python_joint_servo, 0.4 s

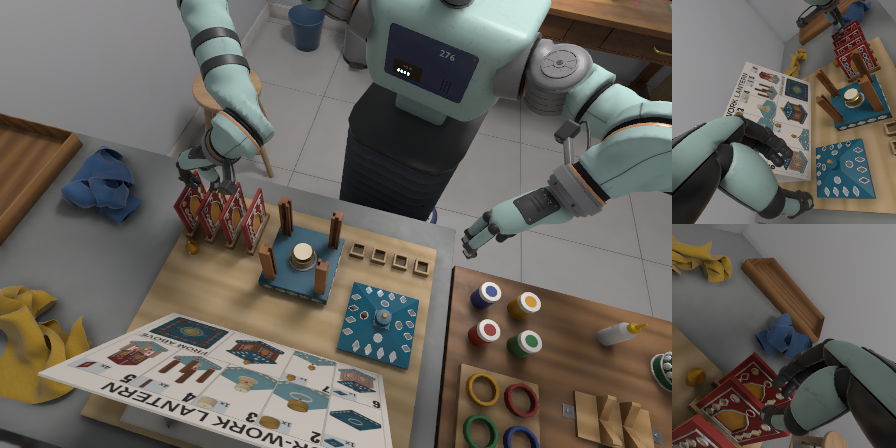R joints 122 53 -114 95 122 -109 170, 563 -245 963, 1 -3 -100, 26 -96 3, 20, tips 13 23 104, 18 56 105, 3 56 105. L joints 76 83 -32 113 127 -92 40, 483 233 1104, 0 0 -100, -77 64 0, 39, tips 12 -14 105, 18 -65 106, 3 -65 106. Torso joints 195. Base. Camera 807 140 1543, -46 -20 -87, -50 86 7
right.servo_j([2.123, 0.933, -1.996, 1.655, 2.131, -1.905, 2.965])
right.gripper.move(0.020)
right.move_thumb(0.013, 0.023, 0.104)
right.move_index(0.018, 0.056, 0.105)
right.move_middle(0.003, 0.056, 0.105)
left.servo_j([1.331, 1.454, -0.564, 1.973, 2.211, -1.605, 0.695])
left.gripper.move(0.039)
left.move_thumb(0.012, -0.014, 0.105)
left.move_index(0.018, -0.065, 0.106)
left.move_middle(0.003, -0.065, 0.106)
torso.move(0.195)
base.move(0.000, 0.000, 0.000)

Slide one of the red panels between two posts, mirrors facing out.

right.servo_j([2.104, 0.934, -2.001, 1.662, 2.108, -1.889, 2.970])
right.gripper.move(0.021)
right.move_thumb(0.013, 0.023, 0.105)
left.servo_j([1.332, 1.454, -0.564, 1.974, 2.211, -1.606, 0.696])
left.move_thumb(0.012, -0.013, 0.105)
